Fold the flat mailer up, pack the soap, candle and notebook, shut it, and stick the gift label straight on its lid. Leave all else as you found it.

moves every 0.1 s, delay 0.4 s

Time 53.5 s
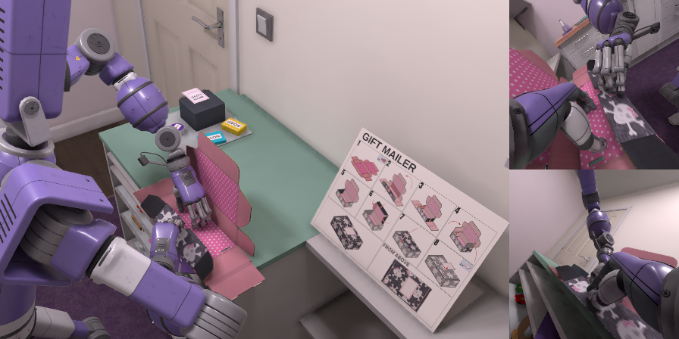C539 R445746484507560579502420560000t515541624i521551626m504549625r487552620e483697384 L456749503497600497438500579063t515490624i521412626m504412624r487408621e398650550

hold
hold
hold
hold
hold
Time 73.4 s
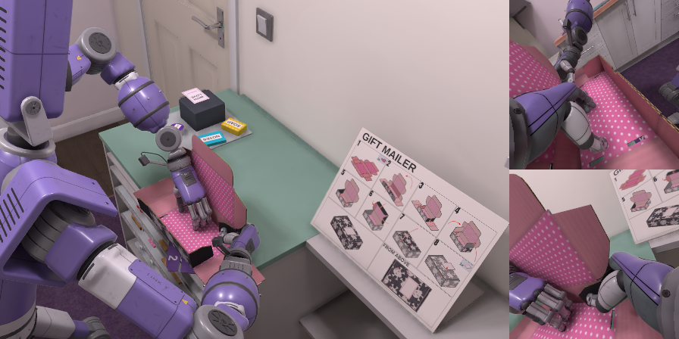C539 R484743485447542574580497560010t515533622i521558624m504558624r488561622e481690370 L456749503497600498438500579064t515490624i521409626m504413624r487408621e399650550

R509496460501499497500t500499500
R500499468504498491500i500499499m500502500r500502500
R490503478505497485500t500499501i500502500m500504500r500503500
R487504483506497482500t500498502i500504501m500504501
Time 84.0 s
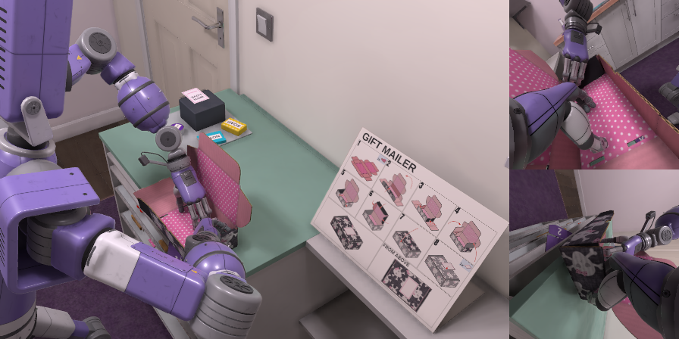C539 R483744474559567544440500580013t517539622i521567625m504564627r487561621e489673373 L456749503497600498438500579064t515490624i521409626m504412624r487408621e399650550

R497506508t500499500i501503500m499502500r500502500
R497505506t501501499i500504500m500504500r500504500
Rt501502499i500503500m500503500r500504500
Ri500502500m500503500
Rt502504498i500501500
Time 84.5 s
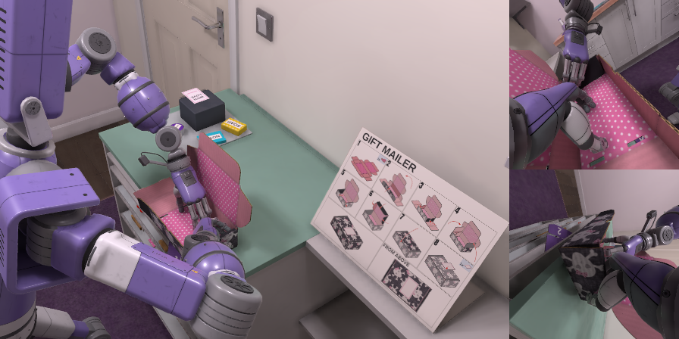C539 R482745475560567544441500581017t516534623i521567625m504564627r487561621e490674375 L456749503497600498438500579064t515490624i521409626m504413624r487408621e399650550

Rt502505498
Rt502506498
Rt502507498
Rt500497501i500502500m501493498r500497500
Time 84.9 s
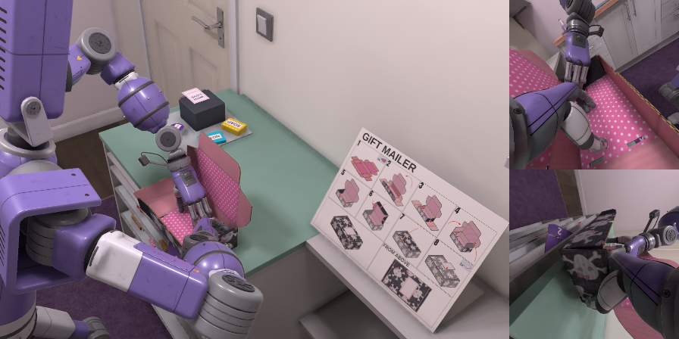C539 R481745476560567544441500581025t515530623i521572625m504568627r487565621e490675376 L456749503497600498438500579064t515490624i521409626m504413624r487408621e399650550

R500501502t499495502m501492499r500496500
R500501501t500497501i500501500m500497498r500498500
R502502500t501513497i500493499m500497498r500502500
R503501498t502523493i500487498m500494497
R504501498t501516496i500491499m501494498r500502500
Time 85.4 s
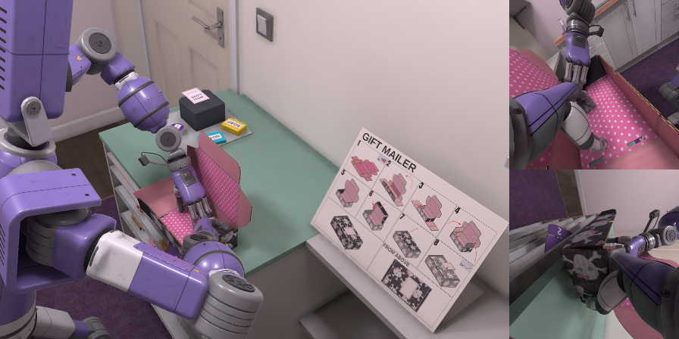C539 R481745476560567544441500581027t515528623i521574625m504567626r487564621e490675376 L456749503497600498438500579064t515490624i521409626m504413624r487408621e399650550

R503500498t501510497i500496500m501494498
R502500499t501511497i500497500m500494498
R502499499t501513495i500494498m500493497
R503499498t502514495i499493498m500492497
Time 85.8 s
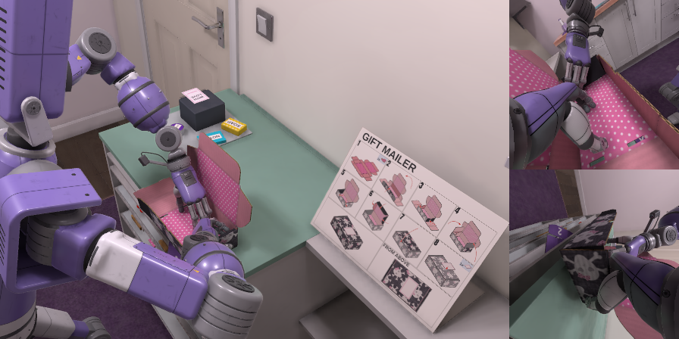C539 R482746476560567544441500581017t515534623i521567624m504563625r487565621e489675375 L456749503497600498438500579064t515490624i521409626m504413624r487408621e399650550

R503498498t501514494i499492497m501491496
R503497498t502516493i499490497m501490495
Rt501517493i500488497m500488495
R502497499m500488495
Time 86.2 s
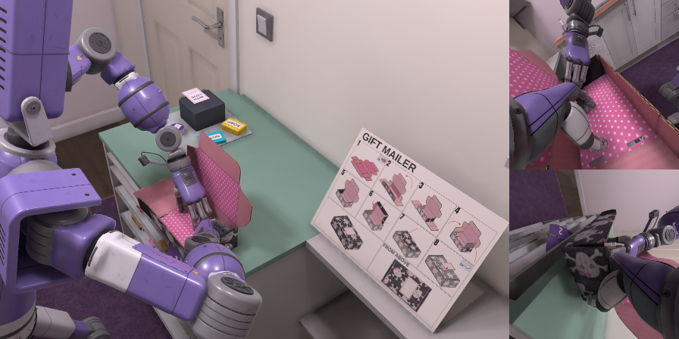C539 R482746475560567544441500581015t516536622i521567624m504564625r487565621e489674374 L456749503497600498438500579064t515490624i521409626m504413624r487408621e399650550

R502497499t501518493i500486496m500485495r500497500
R502496499i500486496m501485495r500496500
R502496499t500518493i499486496m501484495r500496500
Rt500518492m500485494r500496500
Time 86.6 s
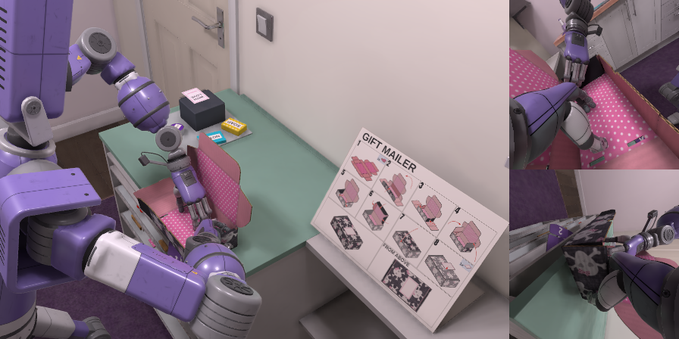C539 R483745474560567544441500581011t517539621i521566624m504564625r487565621e489674373 L456749503497600498438500579064t515490624i521409626m504413624r487408621e399650550

Rt500518492m500484493r501495498
R502498500t500519492i500489497m500484493r501494498
Ri500489496
R502499501501501499500t500520491i500489496m501484493r500496499
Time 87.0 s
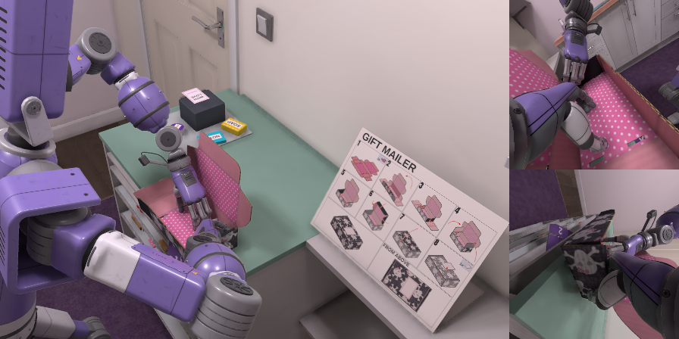C539 R483744474560567544441500581004t517542621i521561623m505561625r487562622e489673373 L456749503497600498438500579064t515490624i521409626m505413624r487408621e399650550

R500504503502501497500
R498508505504501495500
R497511506504500495500
R497512506503500497500t502523489i500492497r500497499e498514504
R498511505502500498500t504525488i500495498m501488494e499510505
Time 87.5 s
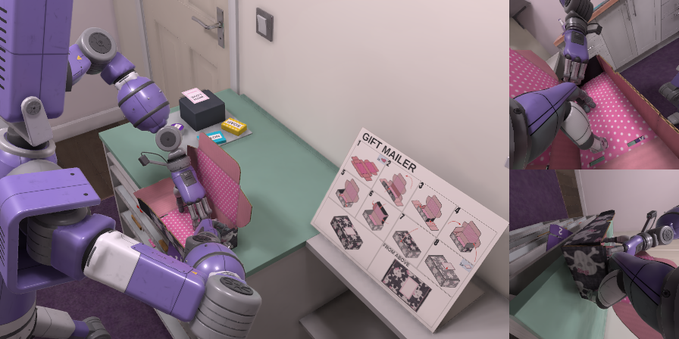C539 R483744474561566544441501581004t516541622i521559623m503559626r487560621e489674373 L456749503497600498438500579064t515490624i521409626m504413624r487408621e399650550

R498509505t506527488i500496499m501490495
R499509504501500499500t507528487i499494498m501493497r500498499
hold
R499508504
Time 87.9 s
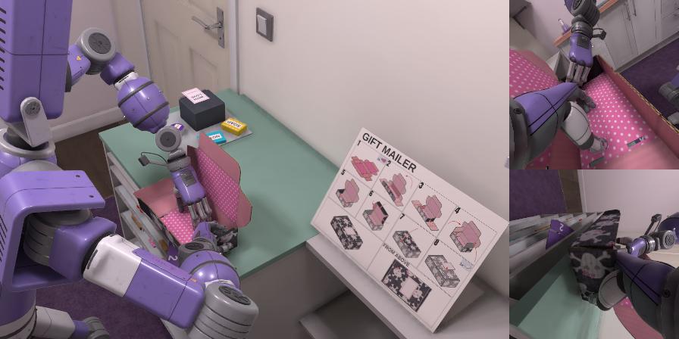C539 R482746475565560547441500581004t512537623i521556622m504555624r487557621e488679373 L456749503497600498438500579064t515491624i521409626m504413624r487408621e399650550

hold
Rt506525489i500496498m500494497r501499500
R499509504502499497500t506520492i501499500m500495498
R499510504503499496500t506517494i501501500m500496498r500500501
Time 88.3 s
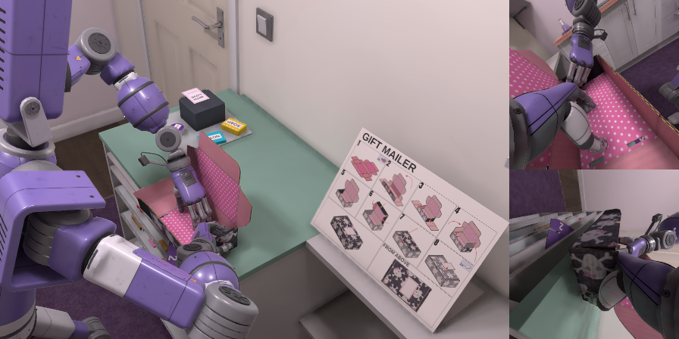C539 R482747475565560546442500581004t511536623i520555622m504556624r487557620e488679373 L456749503497600498438500579064t515491624i521409626m504413624r487408621e399650550

Rt505515495i500502501m501497499
Rt505514496i500503501
Rt505513496m500498499r500499500
Rt505512497i500502501
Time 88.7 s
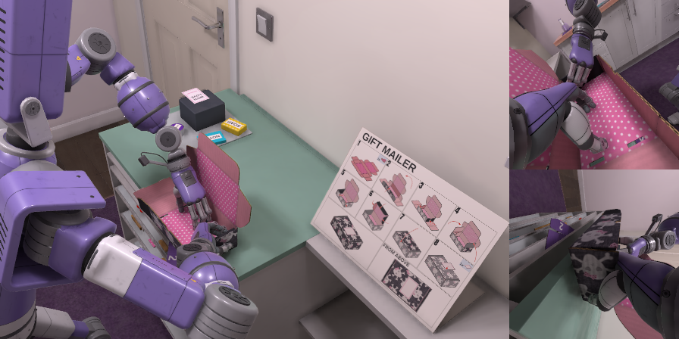C539 R482747475566559547442500581005t511535623i521556622m504555624r488557621e487680373 L456749503497600498438500579064t515490624i521409626m504413624r487408621e399650550

hold
Ri500501501
R500507502t503508498m500499500
R500503502501499499500t500502499i500500499m501500500
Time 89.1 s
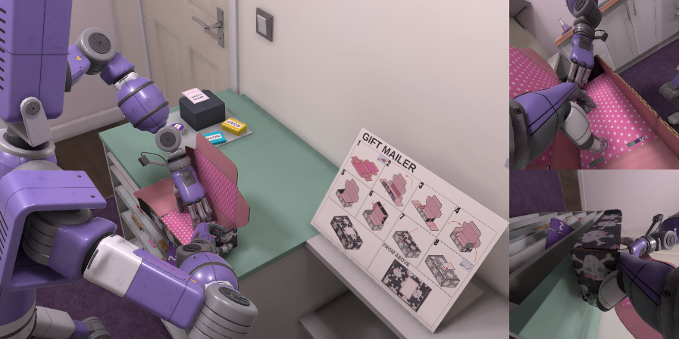C539 R482747476566559547442500581008t512534624i521558623m504555624r488556621e487680374 L456749503497600498438500579064t515490624i521409626m504413624r487408621e399650550

R501499503499499501500t499500500i500500499m500501500r500501500
R501495503498499502500t500499500i500501500m500502500r500502500
R500490503497499504500t500499500i500503501m500503500r500503500
R497483501495499508500t500498499i500503500m500503500r500504500
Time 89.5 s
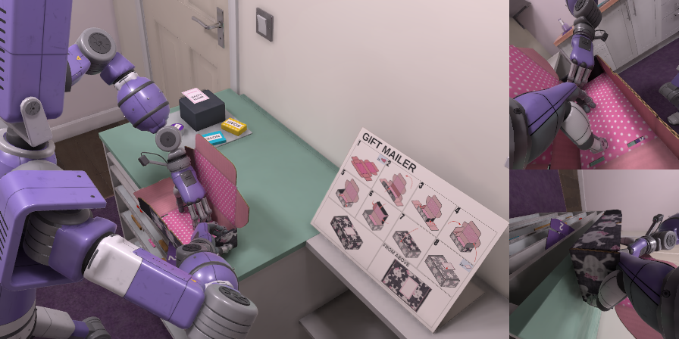C539 R482747476565560547442500581009t512533624i521559624m504555624r488556621e488679374 L456749503497600498438500579064t515490624i521409626m504413624r487408621e399650550

R494476499492500512500t501494499i500508500m500510500r500509500
R492473496491500515500t502488499i500515501m500514500r500512500
R492472493492500518500t503481499i500520502m500519501r500515501
R492472488495501520500t502484500i500517501m500516501r500517501
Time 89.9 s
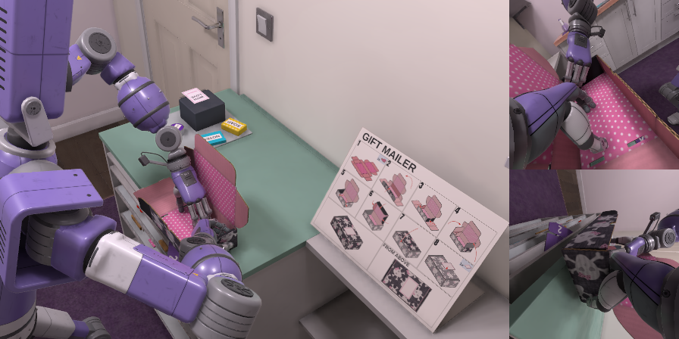C539 R481743476560567544441500581016t512529624i521561624m504558624r488559621e490674375 L456749503497600498438500579064t515490624i521409626m504413624r487408621e399650550

R493473485499503520500t501492501m500512501
R498477487501508519500i500502500r500508500
R503483491501511516500i500499500e490493479
R506487493500514515500e490503480
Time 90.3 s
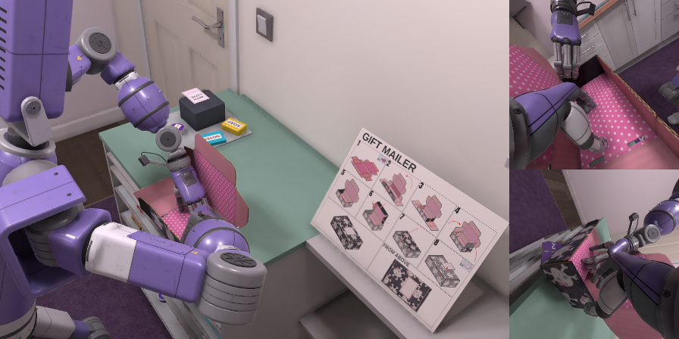C539 R477733472543583537441494581051t514513623i521581625m504576625r488575622e491657374 L456749503497600498438500579064t515490624i521409626m504413624r487408621e399650550

R508488493500515514500e489507479
R509489493500516514500e489509481
R509488494500516513500e489509481
R508489493499516513500e490507484
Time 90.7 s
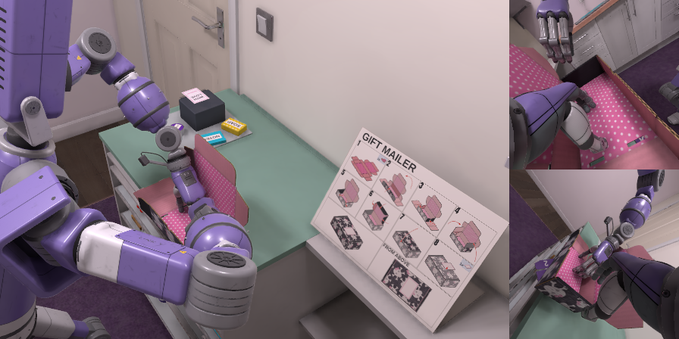C539 R476724467527590533456481588057t515511625i521583625m504582625r487583622e487652366 L456749503497600498438500579064t515490624i521409626m505413624r487408621e399650550

R509488493500516513500e490503486
R509489493500516514500e491500488
R509489494500515513500e491502488
R509488494500515513500e491502488
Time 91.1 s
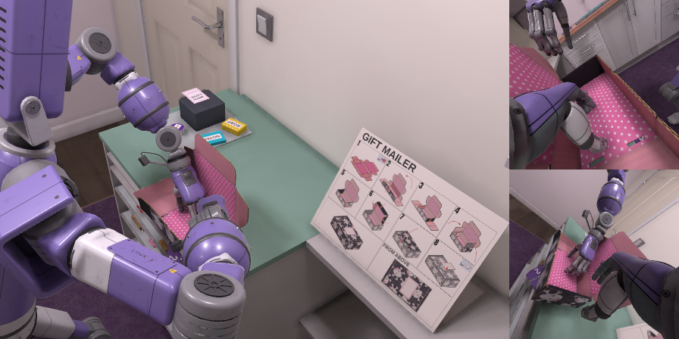C539 R479720464516595528481475595057t515511625i521583625m504582625r487583622e483655358 L456749503497600498438500579064t515490624i521409626m504413624r487408621e399650550

R509489493500515513500e491501488
R510488493500516514500e492498490
R509489493500516514500e492499491
R509489494500516513500
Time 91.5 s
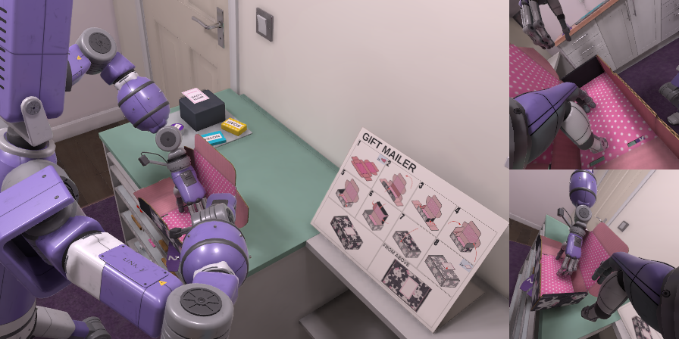C539 R481715461504596526507474596057t515511625i521583625m504582625r487583622e479656353 L456749503497600498438500579064t515490624i521409626m504413624r487408621e399650550

R509489494500515513500
R509489495500515513500
R511489499502514514500
R514489509506511515500
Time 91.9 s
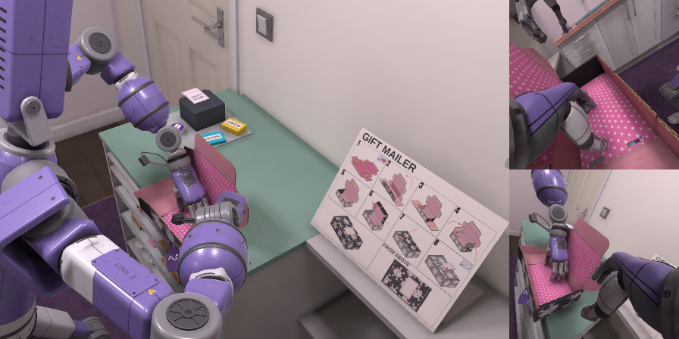C539 R484710457491596527534477591057t515511625i521583625m504582625r487583622e476656349 L456749503497600498438500579064t515490624i521409626m504413624r487408621e399650550

R517489518509508516500
R518489522510507516500
R518489523510507516500
R517490522510507516500
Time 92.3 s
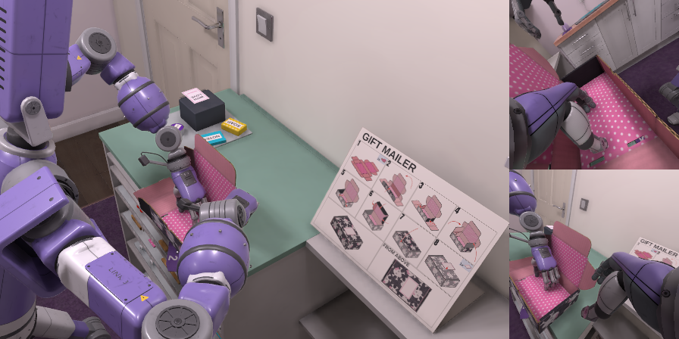C539 R488705457478592533554483582057t515511625i521583625m504582625r487583622e475655348 L456749503497600498438500579064t515490624i521409626m504413624r487408621e399650550

R517490523511508516500
R517490523511508515500
R517490522511507515500
R517490522511507516500
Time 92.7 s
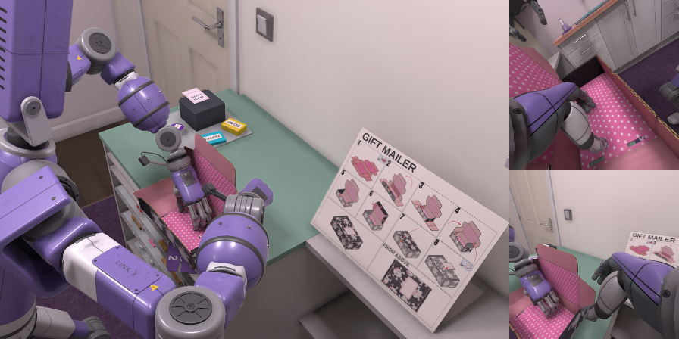C539 R494699467462579548565486574057t515511625i521583625m504582625r487583622e480654354 L456749503497600498438500579064t515490624i521409626m504413624r487408621e399650550

R516492524510507516500
R514495529508506513500
R508500535506505510500
R492504540504503506500e517483536
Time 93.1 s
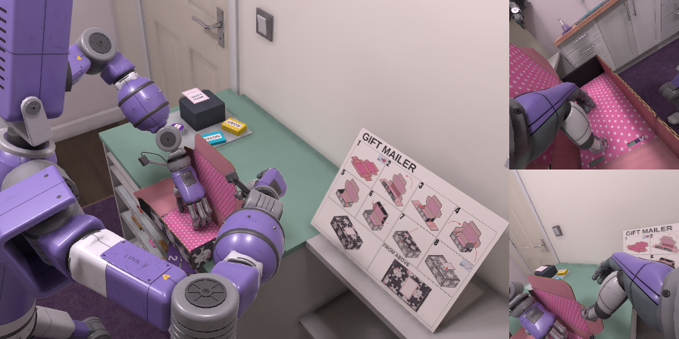C539 R501693477451558565576492564057t515511625i521583625m504582625r487583622e484655359 L456749503497600498438500579064t515490624i521409626m504413624r487408621e399650550

R478505537e515463539
R472502517500500499500e506457526 Le498511502
R474502497e497463507
R474503487e494472497
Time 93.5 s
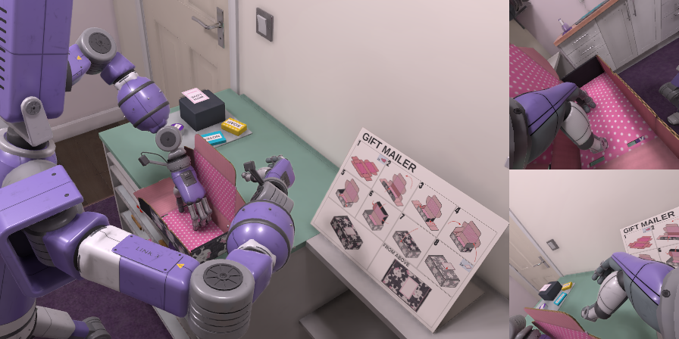C539 R501693490448546572580497560057t515511625i521583625m504582625r487583622e490655371 L456749503497600498438500579064t515490624i521409626m504413624r487408621e399650550

R474506486t501499500e495486494
R475510486e496497492
R477517486t501495500e497507489
R481525489t501493499e500520490
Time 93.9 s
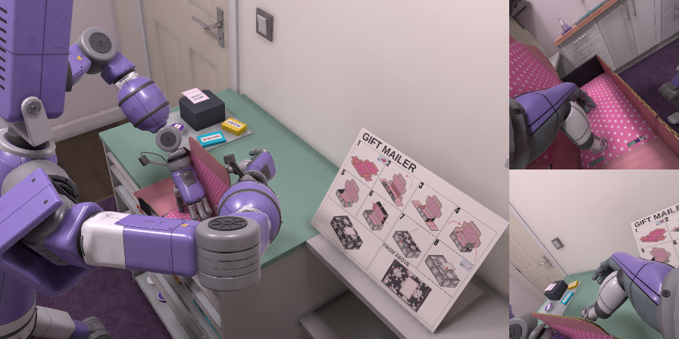C539 R490693492449547572580496559055t515513625i521583625m504582625r487583622e490641377 L456749503497600498438500579064t515490624i521409626m504413624r487408621e399650550

R487528493t499491499e503525493
R494525499t497488500e503522498
R499523502t494486500e503520501
R502521503t492487500e503518503
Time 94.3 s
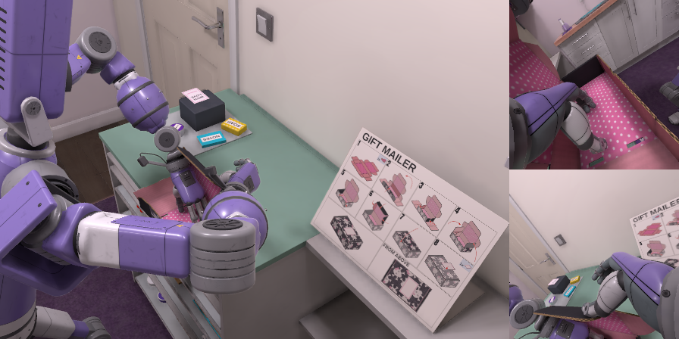C539 R482698486449547572581496559050t518518624i521583625m504582625r487583622e489642373 L455749503498600499438500578065t514490624i521409625m504413624r487408621e399649550

R505514504t491491500e502514502
R504509503t491495500
Rt491499500
Rt489501500
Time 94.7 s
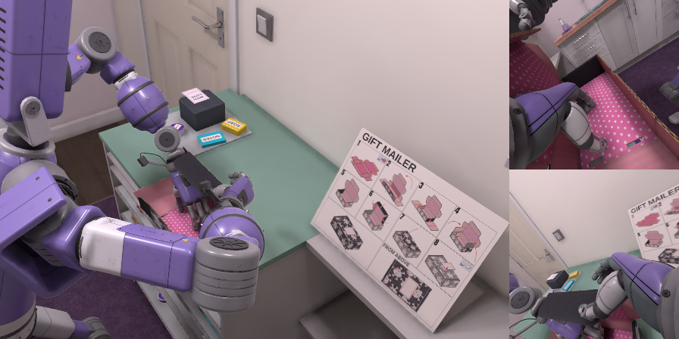C539 R481706486449547572580497559060t520508624i521583625m504582625r487583622e490650373 L456749503497600498438500579065t515490624i522409626m504412624r487408621e399649550

Rt489503500
R502502500t493504500i500496500m500496500r500496500
R505496496t495505500i500495500
R510491490t496505500
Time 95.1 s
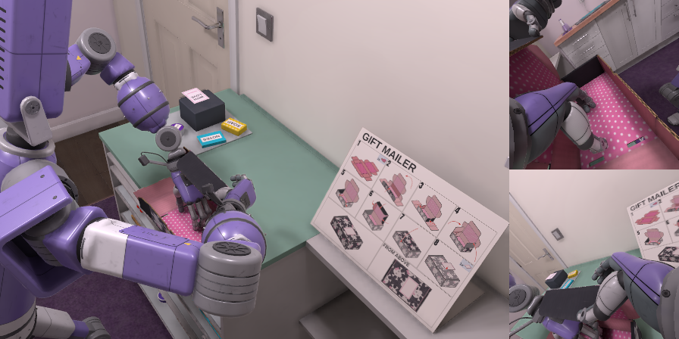C539 R481707486449546572580497559064t519504624i521583625m504582625r487583622e491652373 L456749503497600497438500579065t515490624i521409626m504412624r487408621e398650550

R518490479t498505500
R523495473t498505500
R521505475500500500500t497505500
R517512482t498505500
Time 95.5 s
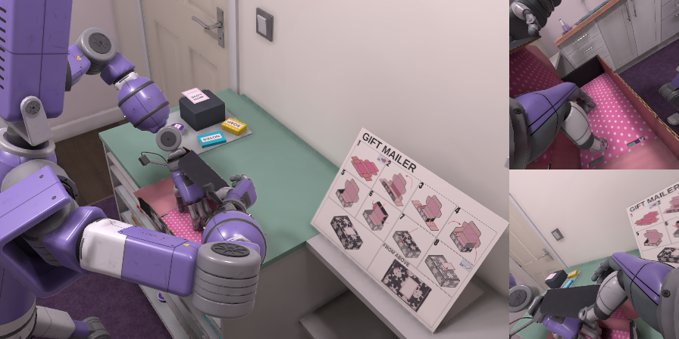C539 R483705484449547572580497559056t517508625i521579625m504579625r488579622e489651370 L456749503497600498438500579065t515490624i521409626m505412624r487408621e399650550

R515514485t500504500i500498500m500498500
R514513486t500500499i501500500m500499500
R515517486t500501500
R518524485i500501500m500501500
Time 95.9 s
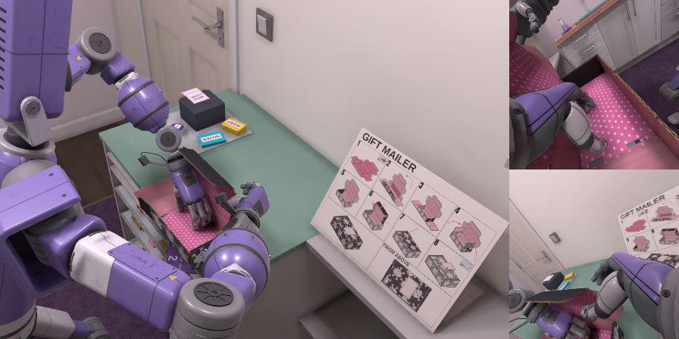C539 R490706475448546572580497560050t515513625i521578625m504579625r488579622e482662357 L456749503497600498438500579065t515491624i521409626m505413624r487408621e399650550

R522529489
R529525504
R534521517
R531512522
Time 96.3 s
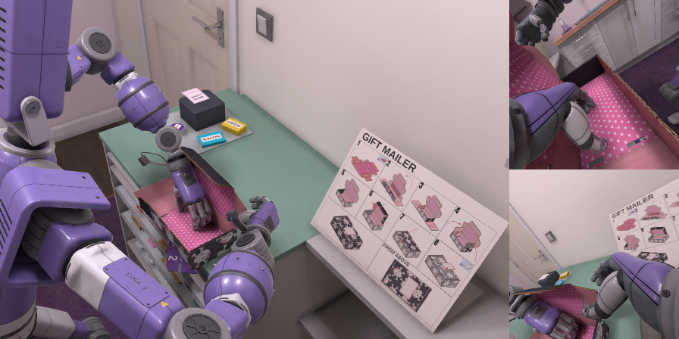C539 R496713468448547572580497560048t515515624i521578625m504578625r488579622e477671352 L456749503497600498438500579065t515491624i521409626m505413624r487408621e399650550

R522505521
R508501520
R496501520
R487501517
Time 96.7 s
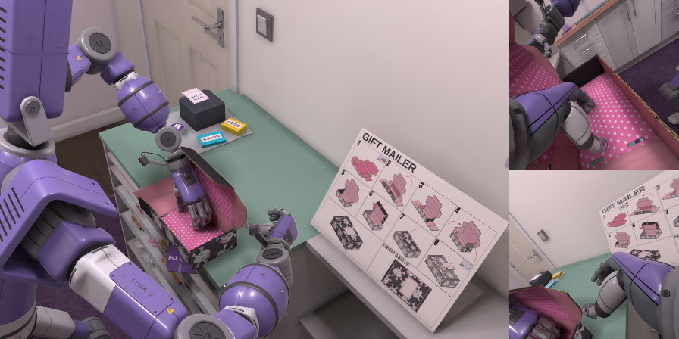C539 R508721472448546572580497560048t515515625i521578625m504578625r488579622e480680360 L456749503497600498438500579065t515491624i521409626m505413624r487408621e399650550

R481501511
R481501499
R481501489
R479502487
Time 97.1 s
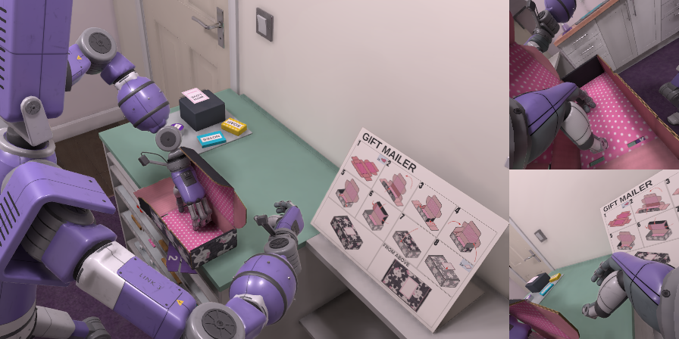C539 R508721479448546572580497560048t515516625i521578625m504578625r488579622e483681365 L456749503497600498438500579065t515491624i521409626m505413624r487408621e399650550

R477503490
R476503496t500497500
R476503503
R478501512t499493500
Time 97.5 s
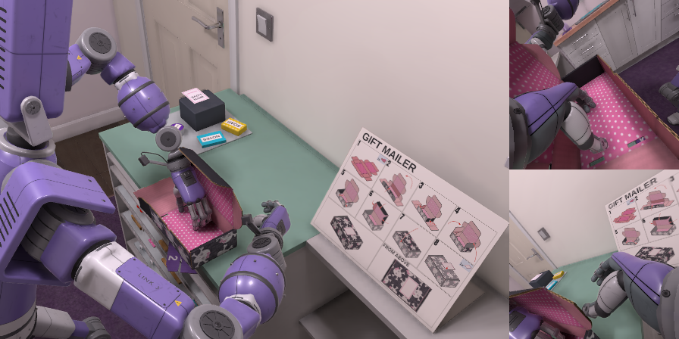C539 R500721476449547572580496559046t515517625i521578625m504578625r488579622e481679361 L456749503497600498438500579065t515491624i521409626m505413624r487408621e399650550

R482500515t499491500
R489500511t500491500
hold
Rt502496500
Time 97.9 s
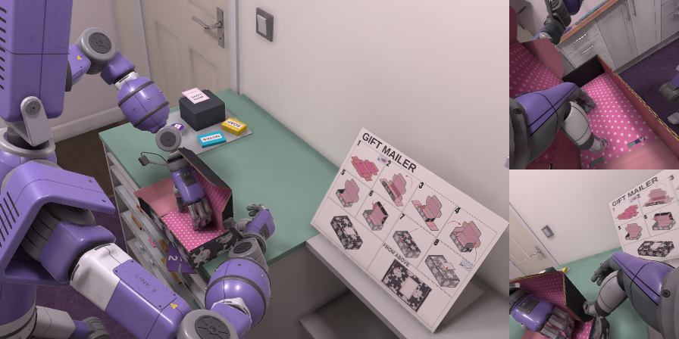C539 R490721476449547572581496559044t515520624i521578625m504578625r488579622e481676359 L456749503497600498438500579065t515491624i521409626m505413624r487408621e399650550

Rt502498501
Rt502500501i500499500m500498500r500498500
R499500506t501506500i500495500m500495500r500494500
R496500510m500495500
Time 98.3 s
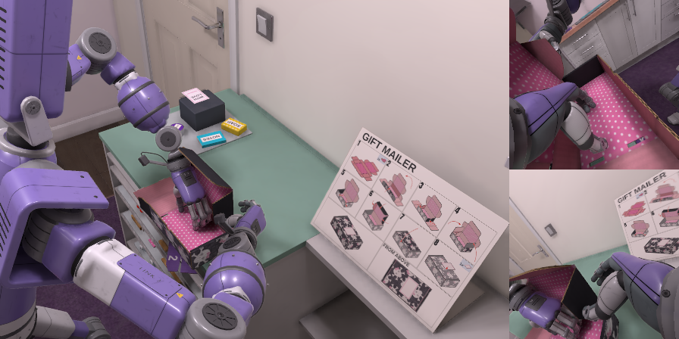C539 R487721479448547572580497560052t514512624i521578625m504578625r488579622e483674361 L456749503497600498438500579065t515491624i521409626m505413624r487408621e399650550

R496499512i500495500m500495500r500494500
R496500510t501505500i500496500m500495500r500494500
R498500509t501505500i500496500m500495500r500494500
R498500509i500496500m500495500r500494500
R498501508t502499500i500496500m500495500r500494500
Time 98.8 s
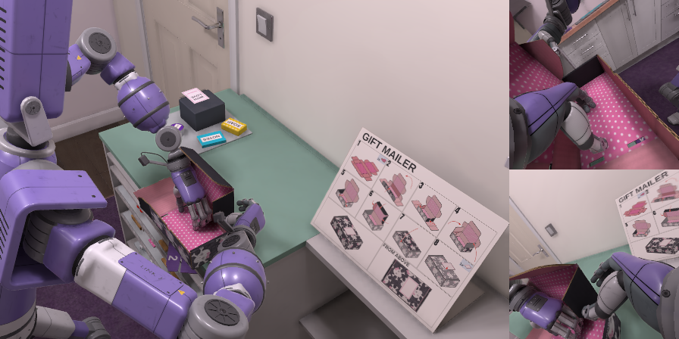C539 R486721481448546572580497560045t514514624i521574625m504574625r488574622e485672364 L456749503497600498438500579065t515491624i521409626m505413624r487408621e399650550

R498501507i500496500m500495500r500494500
R499501506i500496500m500495500r500494500
R499501506i500496500m500495500r500494500
R500502506i500496500m500495500r500494500
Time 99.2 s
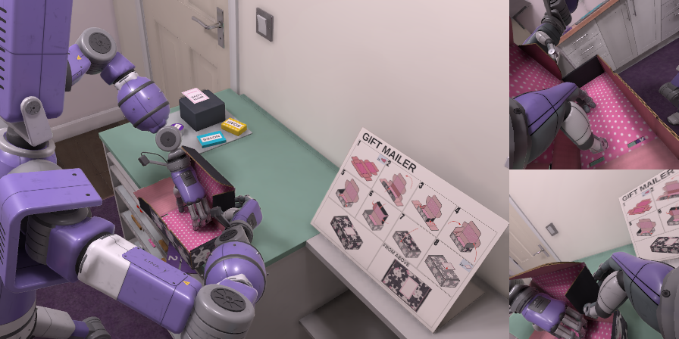C539 R485721484448547572580497560036t513518624i521569625m504568625r488567622e487671367 L456749503497600498438500579065t515491624i521409626m505413624r487408621e399650550

R500501505i500496500m500495500r500494499
R500501505i500495500m500495500r500494499
R500501505i500495500m500495500r500494500
Ri500495500m500495500r500499500
